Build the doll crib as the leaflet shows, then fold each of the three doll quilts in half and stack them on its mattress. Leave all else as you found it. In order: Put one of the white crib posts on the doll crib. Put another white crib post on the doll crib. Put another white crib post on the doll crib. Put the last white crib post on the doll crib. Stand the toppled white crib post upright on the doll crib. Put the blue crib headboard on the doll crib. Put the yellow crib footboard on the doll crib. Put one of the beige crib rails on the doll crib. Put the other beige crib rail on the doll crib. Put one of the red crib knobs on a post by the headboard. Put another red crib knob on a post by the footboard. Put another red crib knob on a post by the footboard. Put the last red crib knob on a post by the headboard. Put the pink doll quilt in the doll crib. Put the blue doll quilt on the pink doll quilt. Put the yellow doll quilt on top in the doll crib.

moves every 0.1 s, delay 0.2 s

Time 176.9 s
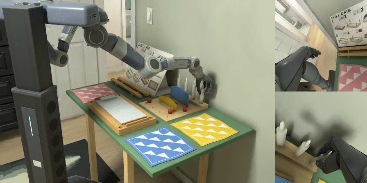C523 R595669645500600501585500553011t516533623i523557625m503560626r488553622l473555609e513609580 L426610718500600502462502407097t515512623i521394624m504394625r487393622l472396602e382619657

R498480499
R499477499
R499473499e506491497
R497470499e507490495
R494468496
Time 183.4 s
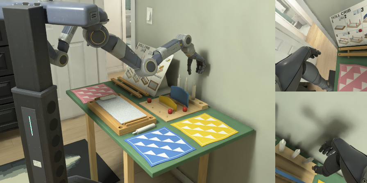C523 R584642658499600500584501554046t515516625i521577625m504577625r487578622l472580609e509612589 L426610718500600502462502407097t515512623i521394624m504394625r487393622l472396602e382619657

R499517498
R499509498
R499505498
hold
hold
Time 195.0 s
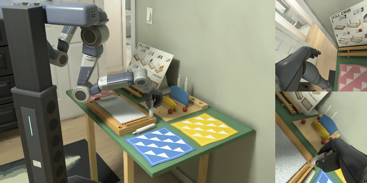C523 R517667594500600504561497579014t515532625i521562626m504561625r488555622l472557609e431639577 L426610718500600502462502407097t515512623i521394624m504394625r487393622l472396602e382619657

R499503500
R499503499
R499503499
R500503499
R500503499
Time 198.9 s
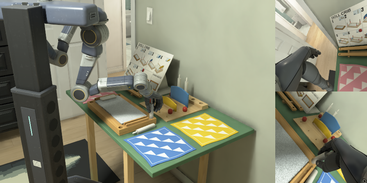C523 R517672595500600504561497579013t515533624i520562625m504561625r488555622l472557609e430638578 L425610718500600502462502407097t515512623i521394624m504394625r487393622l472396602e382619657

R500505499
R500506499
hold
R499507499
hold
R500508499
R500509499
Rt504531486i500483493
R499510499
hold
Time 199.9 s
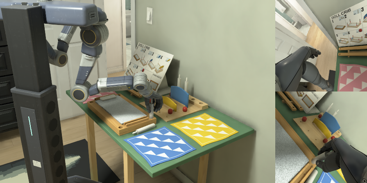C523 R517673595501600504561496579013t515533624i520562625m504560625r488555622l472557609e430638578 L425610718500600502462502407097t515512623i521394624m504394625r487393622l472396602e382619657

R499511499
hold
R500511499
R500511499
R500511499
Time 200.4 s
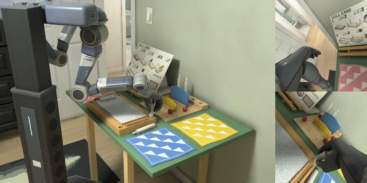C523 R517673595501600504561496579012t516535624i522563625m504561626r488555622l472557609e429638578 L425610718500600502462502407097t515512623i521394624m504394625r487393622l472396602e382619657

hold
R500511499
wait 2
R500509499
hold
R500508499
R500507499
R500506499
R500505499
R500504499
R500503499
hold
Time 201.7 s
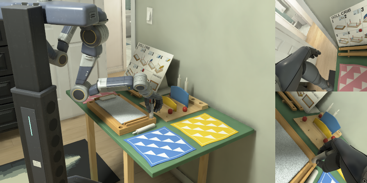C523 R517673595500600504561497579012t516535624i522563625m503562626r488555622l472557609e430638578 L425610718500600502462502407097t515512623i521394624m504394625r487393622l472396602e382619657

R500502499
R500501499
R500500499
R500499499
R500499499
R500498499
R500497499
R500497499
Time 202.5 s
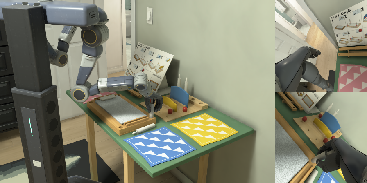C523 R517673595500600504561497579012t516535624i522563625m503562626r488555622l472557609e430638577 L426610718500600502462502407097t515512623i521394624m504394625r487393622l472396602e382619657

hold
hold
R499499499
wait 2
R499501500t504534483i498478492m501488494
R499504500t504535482i498477492
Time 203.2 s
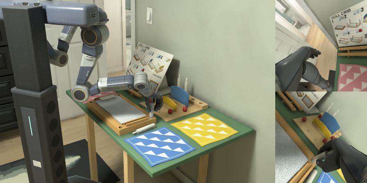C523 R517672594500600504561497579012t516535624i522563625m503562626r488555622l472557609e430638577 L426610718500600502462502407097t515512623i521394624m504394625r487393622l472396602e382619657

R499506500i497477491m501487494
R500506499
R500508499t505534482
R500511499
R500514499
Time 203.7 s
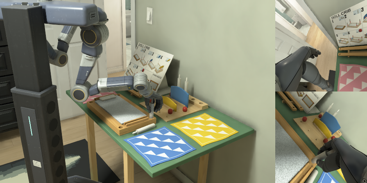C523 R517673595500600504561497579012t515536623i522564626m503562626r488555622l472557609e430638577 L425610718500600502462502407097t515512623i521394624m504394625r487393622l472396602e382619657

R500516499
R500518499
R500519499
R501515499
R501510499t501535482m501489495
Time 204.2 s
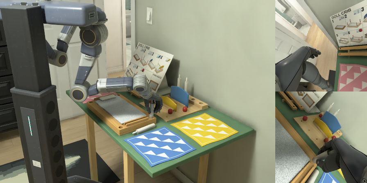C523 R517676595501600504561496579012t517536623i521563626m503562625r488555622l472557609e429638577 L425610718500600502462502407097t515512623i521394624m504394625r487393622l472396602e382619657

R500511499
R499514499t500535482
R500516499
R500518499
R500518499
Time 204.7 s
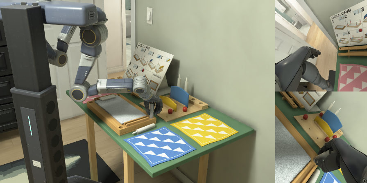C523 R517677595501600504561496579010t521536623i520563625m502560624r488555622l472557609e429638577 L425610718501600502462502407097t515512623i521394624m504394625r487393622l472396602e382619657

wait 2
R500517498t497529487i500482494m502493498
R500518498t496524490i500485495m502494498
R500519498t495521492i499487496m501495499
Rt495519493i499489496
R499520498t494517494i499490497m501496499
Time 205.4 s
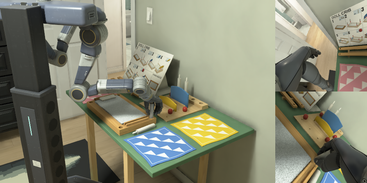C523 R517678595502600504561496579009t523536623i522561625m504560624r488555622l472557609e429638577 L425610718501600502462502407097t515512623i521394624m504394625r487393622l472396602e382619657

Rt494516495
Rt494515495i499491497
Ri499492497
R500520497t494514496m500496499
Ri499492498
hold
R500520497
Rm501497499
Ri499493498
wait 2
R501510498500500501500
R500517497499500502500
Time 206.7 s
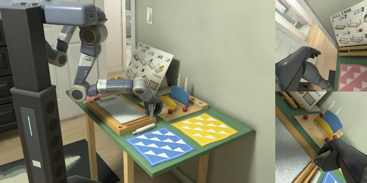C523 R517678596502600504561495579011t523535624i521561625m504560625r488555622l472557609e429638577 L425610718501600502462502407097t515512623i521394624m504394625r487393622l472396602e382619657

R500518497
hold
R500516497
hold
R500515497
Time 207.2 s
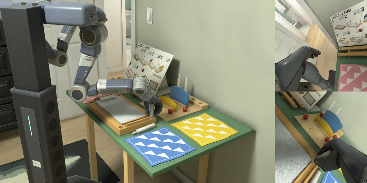C523 R517678596502600504561496579011t523535624i521561625m504561625r488555622l472557609e429638577 L425610718501600502462502407097t515512623i521394624m504394625r487393622l472396602e382619657

R500514497
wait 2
R500512497
R500510497
R500508497
R500506497
R501505497
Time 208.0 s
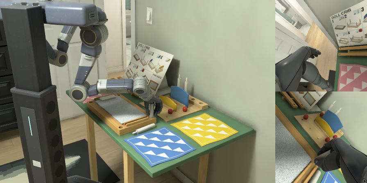C523 R517678596501600504561496579011t522535624i521561626m504561625r488555622l472557609e428638577 L425610718500600502462502407097t515512623i521394624m504394625r487393622l472396602e382619657

R501503497
R501501497500500501500
R501499497
R501497498
R501496498
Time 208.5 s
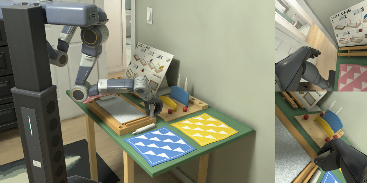C523 R517678595500600504561497579011t522535624i521561626m504562626r488555622l472557609e429638577 L425610718500600502462502407097t515512623i521394624m504394625r487393622l472396602e382619657

R501495498
R501494498
hold
hold
hold
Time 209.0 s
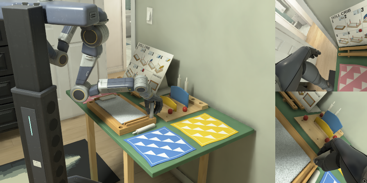C523 R517676595499600504561497579011t522535624i521561626m504562626r488555622l472557609e429638577 L425610718500600502462502407097t515512623i521394624m504394625r487393622l472396602e382619657

R501500497
R501502497t496513495
R501503497
R501503497
R501504497
R501504497
R501504497
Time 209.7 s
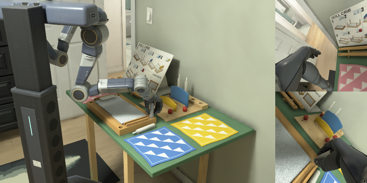C523 R517677595499600504561497579011t522535624i521561626m504562626r488555622l472557609e429638577 L425610718500600502462502407097t515512623i521394624m504394625r487393622l472396602e382619657

R501503497
R501503496
hold
hold
R500500499500500500500
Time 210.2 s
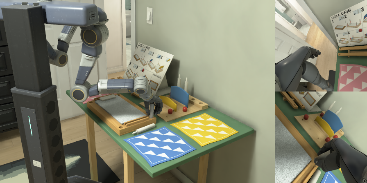C523 R517678595500600504561497579011t522535624i521561626m504562626r488555622l472557609e429638577 L425610718500600502462502407097t515512623i521394624m504394625r487393622l472396602e382619657

hold
hold
hold
R500500499m500494497
hold
hold
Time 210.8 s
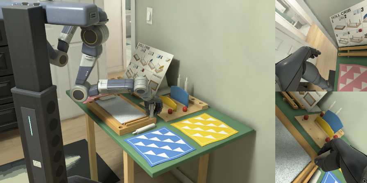C523 R517678595500600504561497579011t522535624i521561626m504562626r488555622l472557609e429638577 L425610718500600502462502407097t515512623i521394624m504394625r487393622l472396602e382619657

hold
R500500499
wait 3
Rt498510497i500493498m501496499
Rt499504499i500498499m500498499
Rt500499500i500501500m500501500r500501500l500501500
Rt500498500i500502500m500502500r500502500l500502500
Rt499497500i500503500m500503500r500504500l500504500
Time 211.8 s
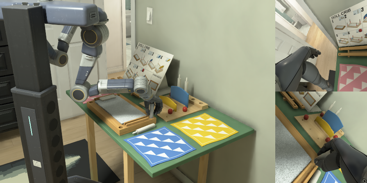C523 R517678595500600504561497579012t522535624i521561626m503562626r488555622l472557609e429638577 L425610718500600502462502407097t515512623i521394624m504394625r487393622l472396602e382619657

Rt499496500i500504500m500504500r500505500l500505500
Rt497488500i500510500m500510500r500512500l500512500
Rt495485500i500513500m500512500r500515500l500518500
Rt495488500m501509500l501513500
Rt496494500r500509500l501508500
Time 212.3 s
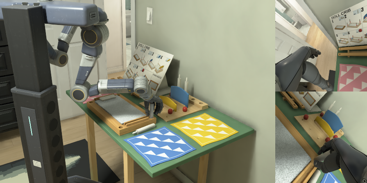C523 R517678595500600504561497579025t521528624i521568626m503568626r487563622l472565609e429638577 L425610718500600502462502407097t515512623i521394624m504394625r487393622l472396602e382619657

R499500499t496495500i500501500
Rt496496500l500502500
hold
Rt498497500
hold
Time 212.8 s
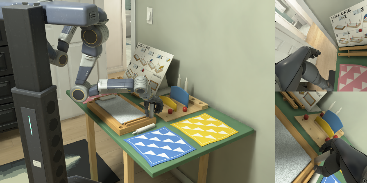C523 R517678595500600504561497579045t515517624i521578626m504577626r487577622l473579609e429638577 L425610718500600502462502407097t515512623i521394624m504394625r487393622l472396602e382619657

hold
R501497498
R501493496t499499500
R501485497t501501500
R500479499499500500500t501502500
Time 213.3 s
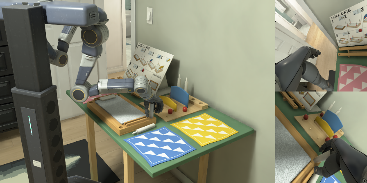C523 R517677595500600504561497579048t514514624i521577626m504577626r487577622l473580609e429638577 L426610718500600502462502407097t515512623i521394624m504394625r487393622l472396602e382619657

R499472500
R499468501500500500500t501501500
R499465500
R499464500
R499467500
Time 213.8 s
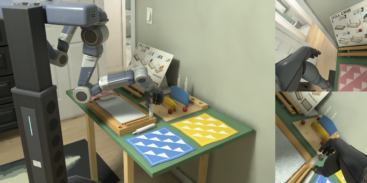C523 R517663595500600503561498579046t515516624i521577626m504577626r487577622l473580609e433639575 L426610718500600502462502407097t515512623i521394624m504394625r487393622l472396602e382619657

R499472500
R499479500
R499484500
R499491499
hold
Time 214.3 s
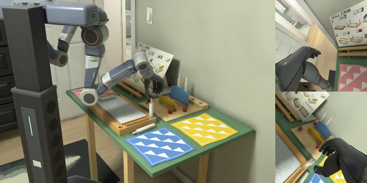C523 R517648595500600503561498579046t515516624i521577626m504577626r487577622l473580609e442641573 L426610718500600502462502407097t515512623i521394624m504394625r487393622l472396602e382619657

hold
hold
R504497505500501500500
R509495512500502500500
R514494519500502500500
R518492525500502500500
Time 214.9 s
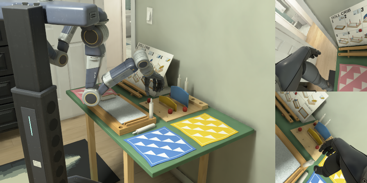C523 R518646596500600503561498579046t515516624i521577626m504577626r487577622l473580609e445641572 L425610718500600502462502407097t515512623i521394624m504394625r487393622l472396602e382619657

R522490529499503499500
R524489531499504499500
R525490533500504500500e538495497
R525492533500504500500e538493499
R525494533500504499500
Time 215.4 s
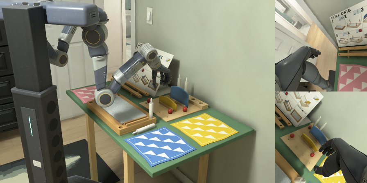C523 R529641611500600502565499576046t515516624i521577626m504577626r487577622l473580609e460641569 L426610718500600502462502407097t515512623i521394624m504394625r487393622l472396602e382619657

R525495534500504499500
R524496534500504499500
R524498534500504499500
R525499534500504499500
R525498534500504499500
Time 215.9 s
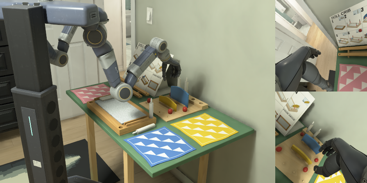C523 R544638630500600501571499570046t515516624i521577626m504577626r487577622l473580609e480636572 L426610718500600502462502407097t515512623i521394624m504394625r487393622l472396602e382619657

R525498533500504500500
R524498533501504500500
R524498534501504499500
R525498534500504499500e522478521
R525499533500504499500e521475522
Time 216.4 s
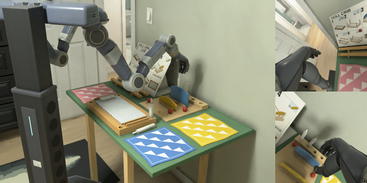C523 R559638649500600500576500565046t515516624i521577626m504577626r487577622l473580609e495627582 L426610718500600502462502407097t515512623i521394624m504394625r487393622l472396602e382619657

R525501533500503499500
R523508531500503499500
R519518526500504499500
R512530516
R505539506
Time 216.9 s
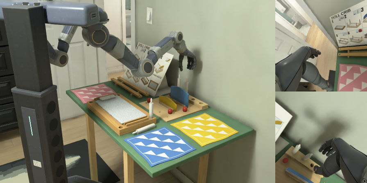C523 R573639668500600499580500559046t515516624i521577626m504577626r487577622l473580609e505613595 L426610718500600502462502407097t515512623i521394624m504394625r487393622l472396602e382619657

R501544500
R499544499
R499541498
R499538498
R498530499
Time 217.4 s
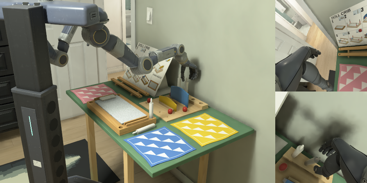C523 R577660673500600499582500558046t515516624i521577626m504577626r487577622l473580609e503613599 L426610718500600502462502407097t515512623i521394624m504394625r487393622l472396602e382619657

R498522499
R499513499
R499505499
hold
R498499499
